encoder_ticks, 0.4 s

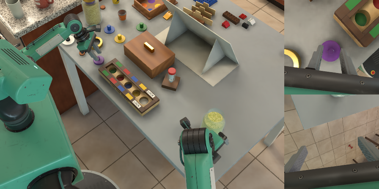R joints 65 51 -51 125 -116 102 -43, 548 -243 1098, 42 1 -91, 88 24 41, 110. L joints -20 42 32 117 66 -92 143, 407 506 889, 32 -25 -91, -61 -79 0, 36. Torso joints 677. Base. Camera 179 -531 2085, 22 51 -83, 90 -43 -2
2788,2633,1465,3473,730,3212,1556,110,1821,2531,2409,3379,2796,1005,3677,36,677,0,0,2048

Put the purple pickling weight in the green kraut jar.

2788,2632,1465,3473,730,3212,1556,110,1816,2519,2397,3367,2780,1024,3661,36,677,0,0,2048
